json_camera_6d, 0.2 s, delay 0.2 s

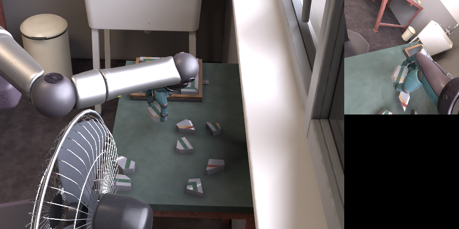R -43 -11 1652, -2 79 61, -50 -54 68, 34, tips 16 13 124, 16 80 125, 7 45 62, -10 42 56, -22 41 51. Base. Camera 1052, 1 -80 -60
{"arm": {"position": [-0.043, -0.011, 1.652], "rotation": [-0.866, 0.295, -0.404, -0.500, -0.537, 0.680], "gripper": 0.034, "thumb": [0.016, 0.013, 0.124], "index": [0.016, 0.080, 0.125], "middle": [0.007, 0.045, 0.062], "ring": [-0.010, 0.042, 0.056], "little": [-0.022, 0.041, 0.051]}, "base": [0.000, 0.000, 0.000]}

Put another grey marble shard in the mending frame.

{"arm": {"position": [-0.037, -0.047, 1.686], "rotation": [-0.995, -0.067, 0.074, 0.100, -0.609, 0.787], "gripper": 0.019, "thumb": [0.017, 0.031, 0.121], "index": [0.017, 0.062, 0.122], "middle": [0.007, 0.045, 0.062], "ring": [-0.010, 0.042, 0.056], "little": [-0.021, 0.041, 0.052]}, "base": [0.000, 0.000, 0.000]}
